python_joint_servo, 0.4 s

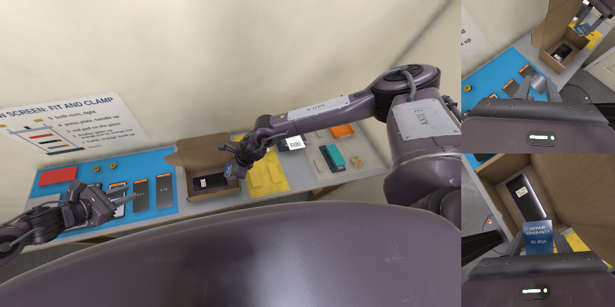R joints 78 38 -120 105 -37 -16 -98, 403 -77 116, 11 28 -95, 92 -39 0, 59. L joints 47 100 -99 123 -4 10 -129, 352 285 209, 47 -55 -69, -76 -65 0, 30. Torso joints 925. Base. Head -11 61. Camera 118 -11 794, 47 -10 -88, -20 -98 0
right.servo_j([1.364, 0.656, -2.090, 1.833, -0.653, -0.284, -1.717])
right.gripper.move(0.059)
left.servo_j([0.824, 1.744, -1.729, 2.152, -0.078, 0.172, -2.250])
left.gripper.move(0.030)
torso.move(0.925)
base.move(0.000, 0.000, 0.000)
head.move(-0.199, 1.070)

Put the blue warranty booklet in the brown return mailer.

right.servo_j([1.336, 0.361, -2.059, 1.639, -0.699, -0.178, -1.844])
right.gripper.move(0.055)
head.move(-0.200, 1.069)
